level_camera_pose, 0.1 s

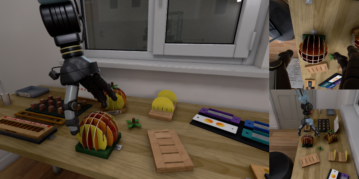R -136 230 421, 21 97 -7, 30 1 95, 137, tips 0 -83 176, 30 111 168, 0 78 178, -30 112 167. Camera 344, 0 34 94, 100 0 0
R466558355521597493530501595137t500500500i500500500m500500500r500500500

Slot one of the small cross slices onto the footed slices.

R471548359520598494520502598137i500513490m500501500r500512491
